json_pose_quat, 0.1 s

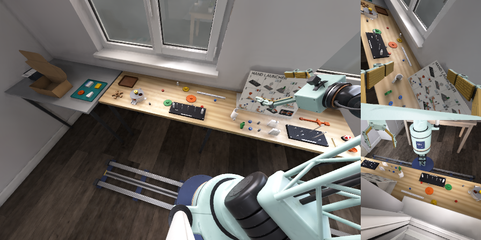R 566 -244 360, 78 27 -56, 55 -71 43, 176. Base. Camera 49 214 804, 54 3 -84, 5 -100 0
{"arm": {"position": [0.566, -0.244, 0.360], "rotation": [0.051, 0.799, 0.375, 0.467], "gripper": 0.176}, "base": [0.000, 0.000, 0.000]}

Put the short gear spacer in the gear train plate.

{"arm": {"rotation": [0.049, 0.798, 0.376, 0.469]}, "base": [-0.012, -0.056, 0.094]}
